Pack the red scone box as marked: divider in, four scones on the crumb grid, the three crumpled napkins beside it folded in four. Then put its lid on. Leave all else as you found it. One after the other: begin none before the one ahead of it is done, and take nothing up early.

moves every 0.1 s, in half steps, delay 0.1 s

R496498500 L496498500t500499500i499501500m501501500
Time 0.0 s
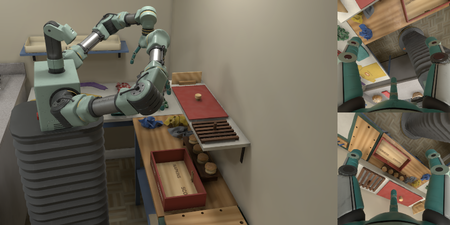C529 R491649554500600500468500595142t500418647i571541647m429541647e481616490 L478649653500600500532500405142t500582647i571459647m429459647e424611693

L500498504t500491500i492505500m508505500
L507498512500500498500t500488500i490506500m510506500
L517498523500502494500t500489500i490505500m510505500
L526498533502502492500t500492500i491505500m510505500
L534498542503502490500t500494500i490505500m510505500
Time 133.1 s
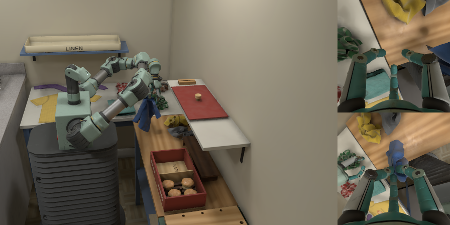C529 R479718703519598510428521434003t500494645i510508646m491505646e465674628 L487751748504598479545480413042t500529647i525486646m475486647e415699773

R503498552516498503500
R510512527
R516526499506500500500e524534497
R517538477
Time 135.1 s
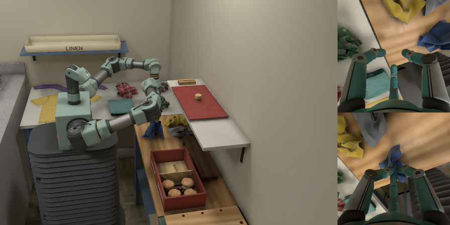C529 R492753684519598509428520434003t500494645i510508646m491505646e483695608 L487751748504598479545480413042t500529647i525486646m475486647e415699773

R513542455496500502500
R513540455496500502500
R515540455496500504500
R513540455
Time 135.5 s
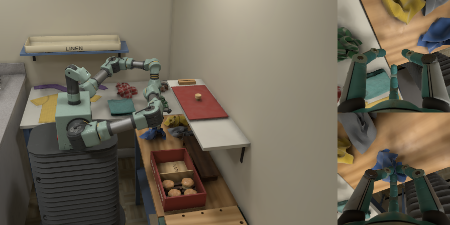C529 R494759677518598507428518433003t500494645i510508646m491505646e485699604 L487751748504598479545480413042t500529647i525486646m475486647e415699773

R515540453496500504500
R513538453496500504500
R515536451
R515534451496500504500
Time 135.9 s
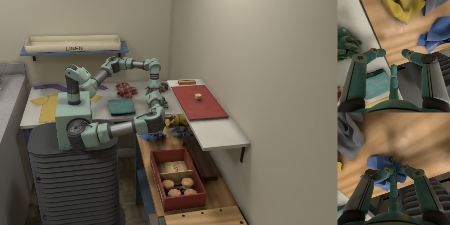C529 R497767669515599505427515433003t500494645i510508646m491505646e487704596 L487751748504598479545480413042t500529647i525486646m475486647e415699773

R517532449496500504500
R517528447
R517526445498500504500
R517522441
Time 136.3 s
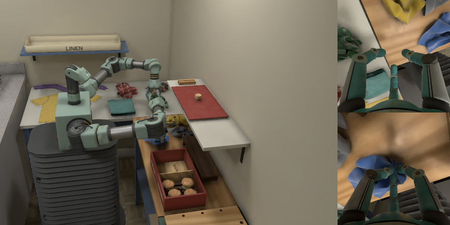C529 R500773660513599503427512433003t500494645i510508646m491505646e488707588 L487751748504598479545480413042t500529647i525486646m475486647e415699773

R517518441498500504500
R515514445
R513510451498500504500
R510508461
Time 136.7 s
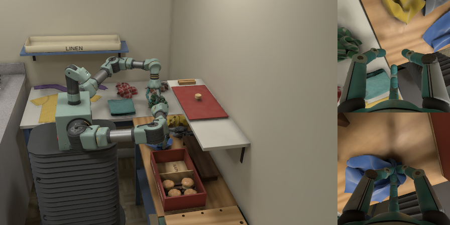C529 R503776652511599502427510433003t500494645i510508646m491505646e488709582 L487751748504598479545480413042t500529647i525486646m475486647e415699773

R506504472
R503502484
hold
hold
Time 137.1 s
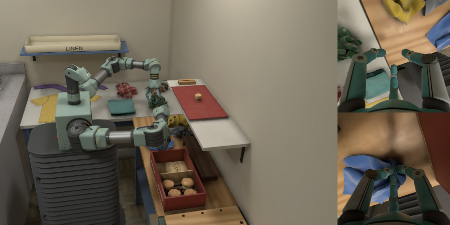C529 R504777647510599502427509433003t500494645i510508646m491505646e488710577 L487751748504598479545480413042t500529647i525486646m475486647e415699773

hold
L495498484502500500500t500496500i497502500m504502500
L490498469t500497499i496502499m505502498
L483500447504500500500t500492497i490505496m512506495
L478500431504500500500t500498499i498501499m503501499
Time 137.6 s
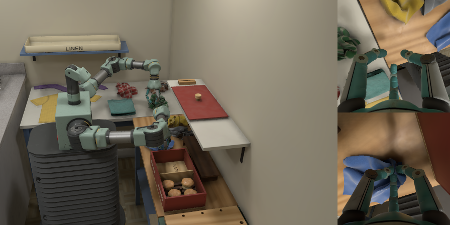C529 R504777647510599502427509433003t500494645i510508646m491505646e488710577 L486752744504598480545480413032t500525646i521488645m480488645e415699773

L475504417506500502500t500494498i493504497m507504497
L475508409506500502500t500502502i503498503m496498503
L474512403506500502500t500498500i497502500m503502500
L474514401506500502500t500504501i504498502m496498502
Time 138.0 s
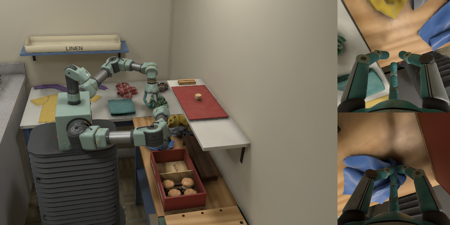C529 R504777647510599502427509433003t500494645i510508646m491505646e488710577 L482753730504599484545484412027t500523646i519489646m482490645e417699772

L474516401506500502500t500502501m497498501e539494476
L474518401506500502500e544492471
Re502510498 L476520401506500502500
L478520401506500502500
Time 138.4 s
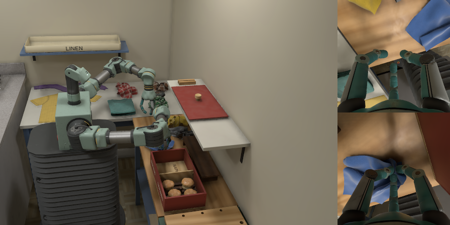C529 R504777647510599502427509433003t500494645i510508646m491505646e488710577 L478757713503599488545488412032t500525647i521488646m480488646e424697768

L482524403506500502500
L484526403506500502500m499500500
L484530403508500502500
L485532405508500502500
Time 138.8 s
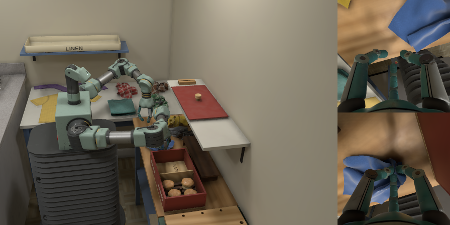C529 R504777647510599502427509433003t500494645i510508646m491505646e488710577 L475761699502600492545492411033t500525647i521488646m479488646e431697762

L487536407508500502500
L489538408506500502500
L491538416506500502500
L492536426506500502500
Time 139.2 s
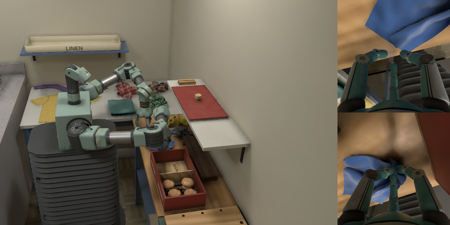C529 R504777647510599502427509433003t500494645i510508646m491505646e488710577 L473767683501600497546497411033t500525647i521488646m479488646e443699750

L493528444
L494520458504500500500
L497510478
L497504490
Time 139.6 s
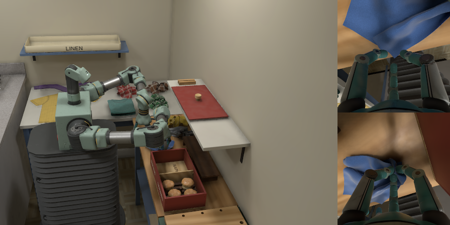C529 R504777647510599502427509433003t500494645i510508646m491505646e488710577 L472772674500600500546500411033t500525647i521488646m479488646e451701741

hold
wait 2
L500502500
L502506500
L504514502
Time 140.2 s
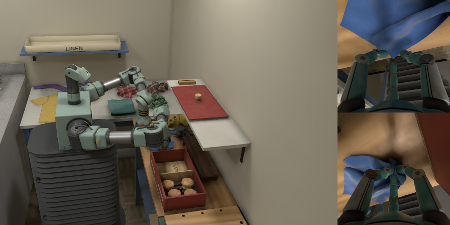C529 R504777647510599502427509433003t500494645i510508646m491505646e488710577 L472773673500600500546500411033t500525647i521488646m479488646e452702739

L506520502
L504526502
L504528500
L502526500
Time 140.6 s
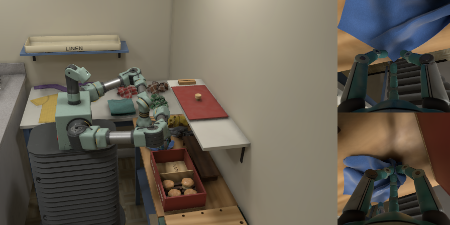C529 R504777647510599502427509433003t500494645i510508646m491505646e488710577 L473776673500600500546500411033t500525647i521488646m479488646e453704739

L500524500
L498518500
L498514500
hold
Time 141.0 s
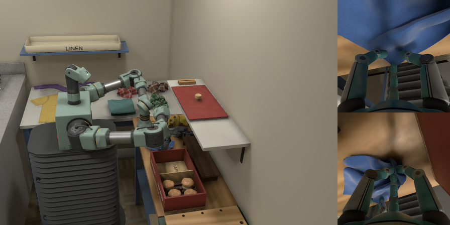C529 R504777647510599502427509433003t500494645i510508646m491505646e488710577 L474781673500600500546500411033t500525647i521488646m479488646e453708739

L498502500
Li500500501
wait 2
Lt500495500i497501501m504502500
Li496502500
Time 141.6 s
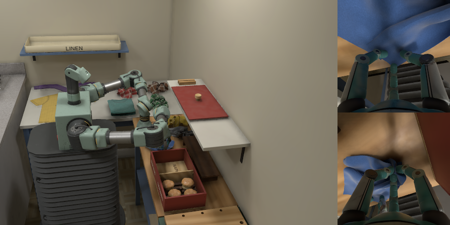C529 R504777647510599502427509433003t500494645i510508646m491505646e488710577 L474782673500600500546500411033t500525647i521488646m479488646e453708739

Lt500495500m504502500
Lt500495500i496502500m504502500
Lt500495500i496502500m504502500
Lt500495500m504502500
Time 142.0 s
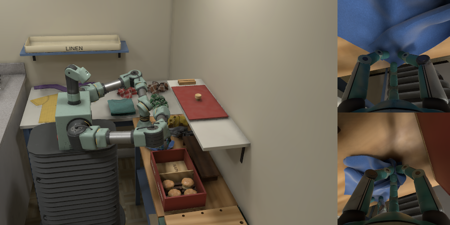C529 R504777647510599502427509433003t500494645i510508646m491505646e488710577 L474782673500600500546500411020t500517647i516491646m484491647e453708739

Lt500495500i496502500m504502500
Lt500495500m504503500
Lt500494500i496502501m504503500
Lt500494499i496502500m505503499
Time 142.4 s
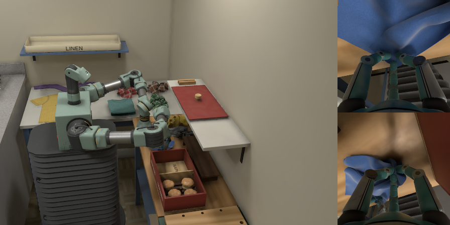C529 R504777647510599502427509433003t500494645i510508646m491505646e488710577 L474782673500600500545500411013t500513647i513492646m487492647e453708739

Lt500494499i496503500m505503499
Lt500494500i495503500m505503500
hold
Lt500499499i494503499m503503499
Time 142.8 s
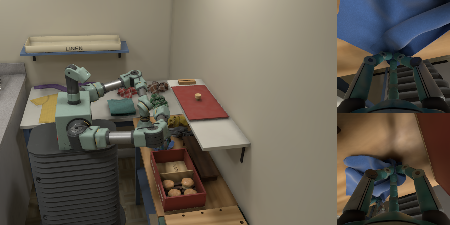C529 R504777647510599502427509433003t500494645i510508646m491505646e488710577 L474782673500600500546500411006t500509648i511494648m490493648e453708739

Lt500497498i497502498m503503498
Lt500489494i489506493m511508493
Lt500482491i482509488m518512488
Lt500480489i479512485m521513485
Lm518510487
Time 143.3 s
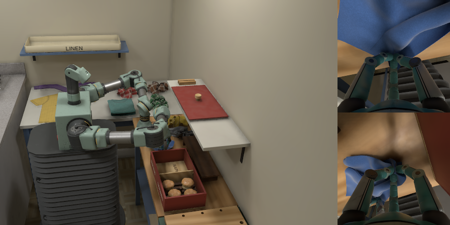C529 R504777647510599502427509433003t500494645i510508646m491505646e488710577 L474782673500600500546500411000t500506647i508494646m495497645e453708739

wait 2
L496496500
L496492500
L498486500
L498480500
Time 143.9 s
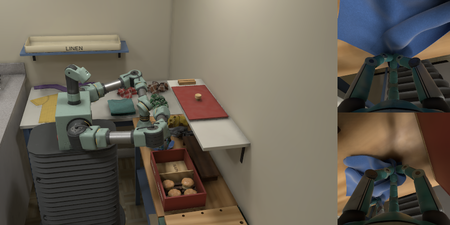C529 R504777647510599502427509433003t500494645i510508646m491505646e488710577 L474781673500600500546500411000t500506647i507494646m495497645e453707739

L498476500
L498474500
L498474500
L500476500
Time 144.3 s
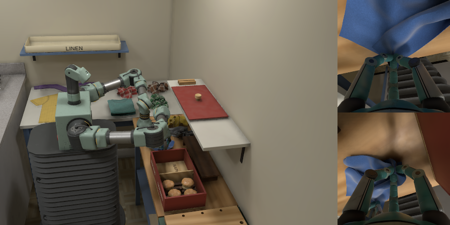C529 R504777647510599502427509433003t500494645i510508646m491505646e488710577 L474778673500600500545500411000t500506647i507494646m495497645e453705739

L498480500
L498486500
hold
hold
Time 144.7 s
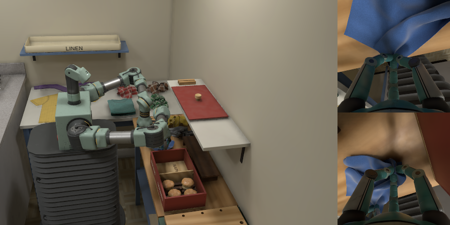C529 R504777647510599502427509433003t500494645i510508646m491505646e488710577 L474775674500600500546500411000t500506647i507494646m495497645e452703739

hold
R496490498502504500500 L500490502500502500500
R492480498502508500500 L500482504500506498500
R488466499504512500500 L500468508498510496500
R486456501504516500500 L499460512498512494500
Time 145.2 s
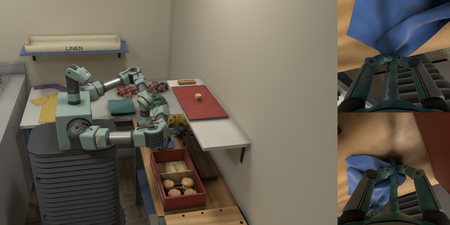C529 R504776647510599502425509435003t500494645i510508646m491505646e488710576 L474773674501600500544500410000t500506647i507494646m495497645e452702739

R484448501506520500500 L501452516498516492500
R482442501506522500500 L501448520498518492500
R480440501506522500500 L501444520498518492500
R478438501506522498500 L501442520498518492500
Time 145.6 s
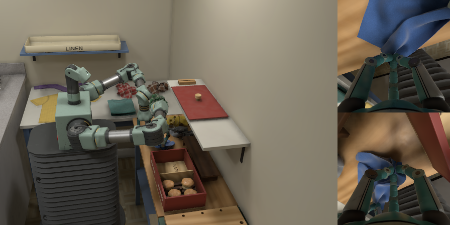C529 R501767647511599504418512444003t500494645i510508646m491505646e487706575 L475766677505600498535496406000t500506647i507494646m495497645e449698743

R478440501508524500500 L501442518498518492500
R478440501508524502500 L501442518498520494500
R478440501508524502500 L499444518500520494500
R478440503506522502500 L501444520500520494500
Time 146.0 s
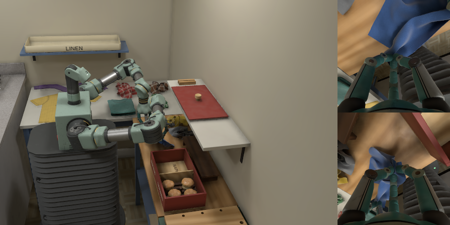C529 R497756647512599508410514459003t500494645i510508646m491505646e485700573 L475755680509599495522493403000t500506647i507494646m495497645e442691747

R478440503506522502500 L501444520500520494500
R476440503508522504500 L501444518500520494500
R476440505508524504500 L501442518500520494500
R476440505508524504500 L499444518502520492500
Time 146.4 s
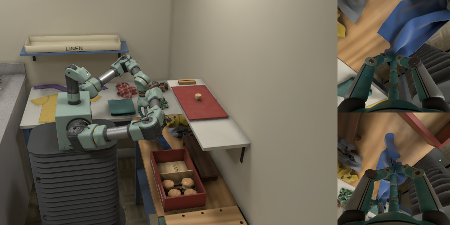C529 R494747648512599510406515470003t500494645i510507646m491505646e484696573 L476747683512599494512493401000t500506647i507494646m495497645e439687750

R474442505508524504500 L499442518502520492500
R474442505508522502500 L499444520500520492500
R474442505508522502500 L499442518500520494500
R474444505506522502500 L499444518500520494500
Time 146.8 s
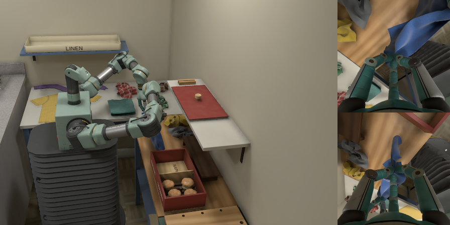C529 R490737649512598513402514484003t500494645i510507646m491504646e483692572 L476737687515599492500492400000t500506647i506494646m495497645e434682752

R474446507506520504500 L499448516502518494500
R478454505506518504500 L499454516500516494500
R482462505506514502500 L499462512500512496500
R486472503504512502500 L498472508500508498500
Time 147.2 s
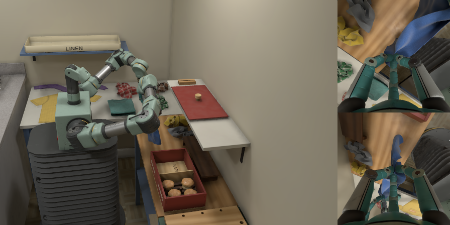C529 R486728651512598516401513498003t500494645i510507646m491504646e481686573 L477728690518598490488492401000t500506647i506493646m495497645e428678754

L498482504
hold
R498496498 L498496500500502500500
L498498498
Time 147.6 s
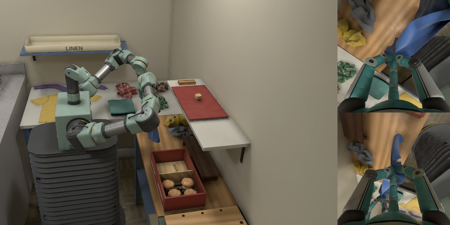C529 R485726651512598516401512501003t500494645i510507646m491504646e480686574 L477726691518598490486493401000t500506647i506493646m495497645e428677754

hold
hold
hold
hold
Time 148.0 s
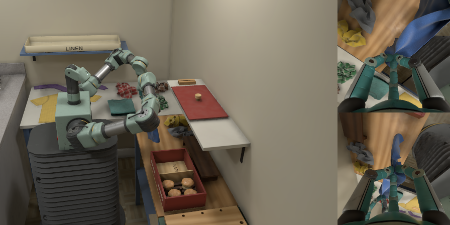C529 R485726651512598516401512501003t500494645i510507646m491504646e480685574 L477726690518598490485492401000t500506647i506493646m495497645e428678754

hold
hold
hold
hold
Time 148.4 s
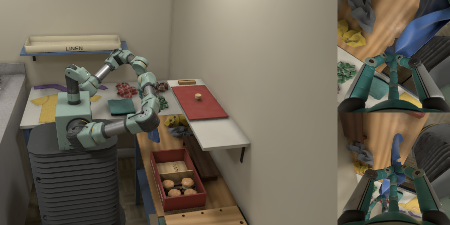C529 R485726651512598516401512501003t500494645i510507646m491504646e480685574 L477726690518598490485492401000t500506647i506493646m495497645e428678754

hold
R490496501 L490496499
R480494501 L480494501
R466492502498500502500 L468492502500500502500
R456492503 L458492502
R448494503498500504500 L448492503500500504500
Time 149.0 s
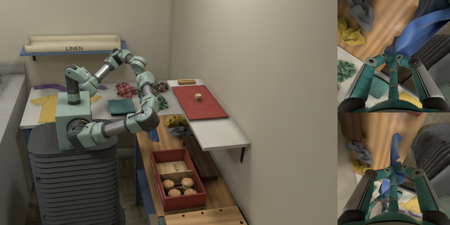C529 R481725651512598516401512501003t500494645i510507646m491504646e480684575 L472725691517598490485492401000t500506647i506493646m495497645e426677756

R442494503498500506500 L442494505500500506500
R440496505498500506500 L438496506500500508500
R440500507496500506500 L440500505500500508500
R442510509496498506500e510514527 L442510507500500506500
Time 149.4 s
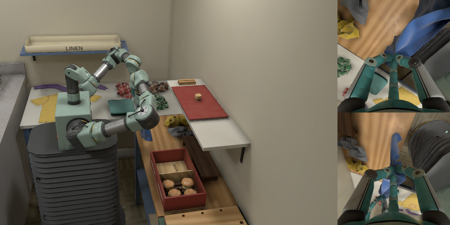C529 R471725653509599515400509501003t500494645i510507646m491504646e480684578 L462725692514599490486492401000t500506647i506493646m495497645e422677759

R448522509498500506500 L448522509500500506500
R456536509498500506500 L456536509
R464544508 L464544506498500506500
R474550505500500504500 L476550505
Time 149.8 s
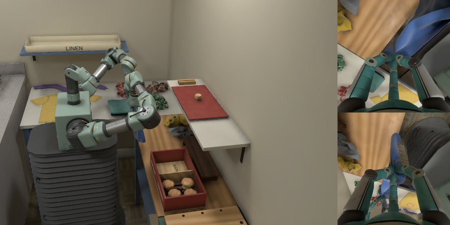C529 R464729654506599513400506500003t500494645i510507646m491504646e482686581 L455729694511599490486492401000t500506647i506493646m495497645e419679762

R484554505 L486554507498500504500
R498556506 L498556508e505530512
R508556508 L508556508
R519554509 L519552509
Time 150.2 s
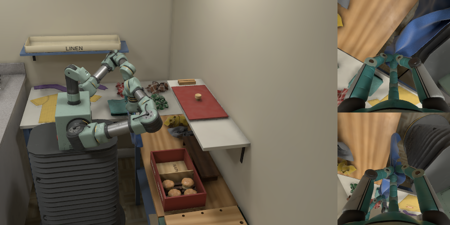C529 R462740656504599513400504500003t500494645i510507646m491504646e485695584 L454740695509599489486491401000t500506647i506493646m495497645e420685765

R527548510 L527546509500500498500
R537538510500500496500 L537536510502500496500
R547526511502500494500 L545526511502500494500
R553516509502500492500 L551516511502500492500
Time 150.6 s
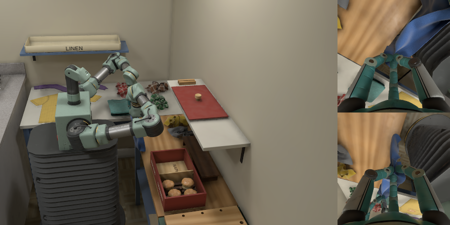C529 R468748658506599513400506500003t500494645i510507646m491504646e486699584 L460748697511599490486491401000t500506647i506493646m495497645e422690766

R555512509 L555512511502500492500
R555512509502500492500 L557512509502500492500
R555514511 L555514509502500494500
R553518511502500494500 L553518511502500494500
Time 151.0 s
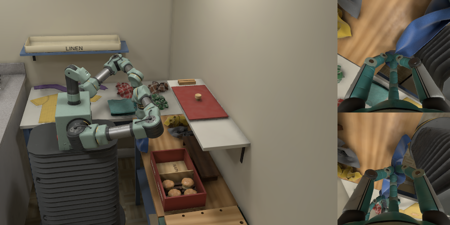C529 R477750660509599514400509500003t500494645i510507646m491504646e486700583 L468750699514598490486492401000t500506647i506493646m495497645e424691765

R553522511502500494500 L551522511502500494500
R549526509 L549528509
R546530507502500496500 L547530509502500496500
R544534507502502496500 L547532509
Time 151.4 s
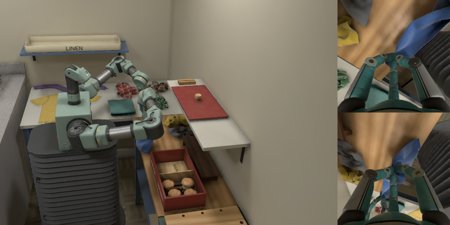C529 R486754662512598515401512500003t500494645i510507646m491504646e487702584 L477755701517598491485493401000t500506647i506493646m495497645e427694764

R543536508 L545536509502498496500
R541538510502500496500 L541538508
R541540508 L538540506500500496500
R537542508 L536542506
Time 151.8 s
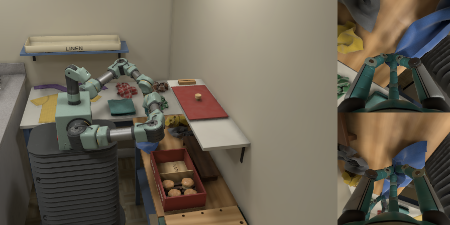C529 R494761663513598515401513501003t500494645i510507646m491504646e488707584 L485761703518598492486494401000t500506647i506493646m495497645e431698763

R536544506 L536544506
R532546506 L534546506
R530548504 L530546506
R526544505 L526544505
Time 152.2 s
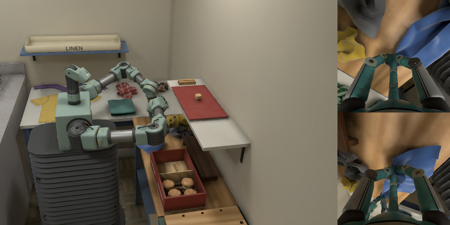C529 R500769665513598515401514500003t500494645i510507646m491504646e489712585 L492769704519598491485494401000t500506647i506493646m495497645e434703762

R522540503 L522540505
R516532503 L516532503
R510522501 L510522501
R504512500500502498500 L504512500
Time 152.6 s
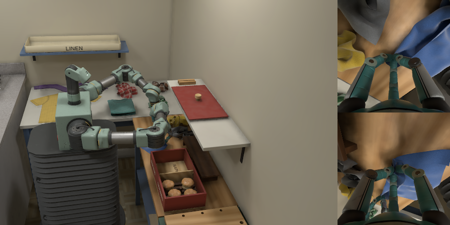C529 R505777666514598515401514500003t500494645i510507646m491504646e489718586 L496777705519598491485494401000t500506647i506493646m495497645e437708760

hold
hold
hold
Rt500514492i481488487m520490487
Rt500506496i488492492m512494492
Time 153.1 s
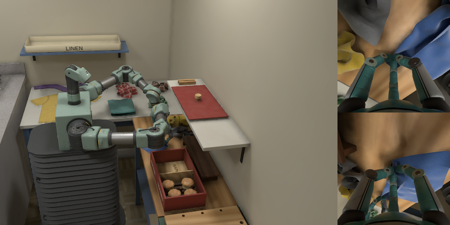C529 R505778666515598515401515501003t500494645i510507646m491504646e489718587 L496778705519598491485494401000t500506647i506493646m495497645e437709760

Rt500490500i502500498m497503498
Rt500480501i513506500m487509500
Rt500478502i515508501m485511501
Rt500485501
Rt500495500i506503501m494504501
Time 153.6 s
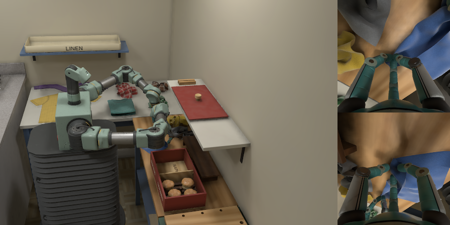C529 R505778666515598515401515501028t500477646i519511646m482510646e489718587 L496778705519598491485494401000t500506647i506493646m495497645e437709760

hold
Rt500501500
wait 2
R498488498
R498478496
R496464494
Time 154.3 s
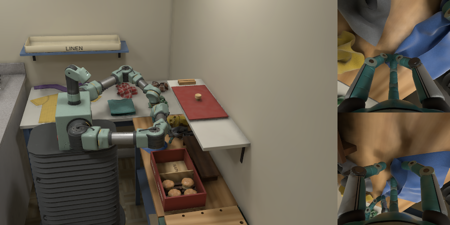C529 R505777666514598515401514501040t500472646i525514647m476514646e489718587 L496778705519598491485494401000t500506647i506493646m495497645e437709760

R493456490498500498500
R491448484496498498500
R491440480496494496500
R491440476496490496500
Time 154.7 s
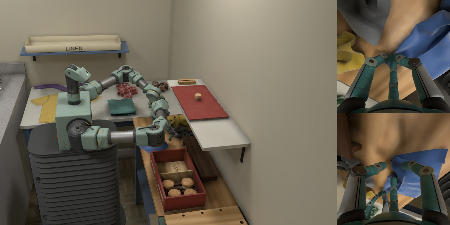C529 R504771664515598514401515501040t500472646i525514647m476514646e489713586 L496778705519598491485494401000t500506647i506493646m495497645e437709760

R490440473496488496500
R488446473494488496500
R490454473494488496500
R491464476496490496500
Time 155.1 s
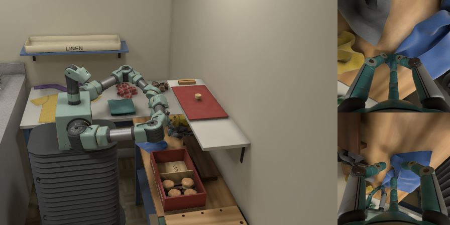C529 R503760660517598512402518493040t500472646i525514647m476514646e487704582 L496778705519598491485494401000t500506647i506493646m495497645e437709760

R493474480496492498500
hold
R498492494
hold
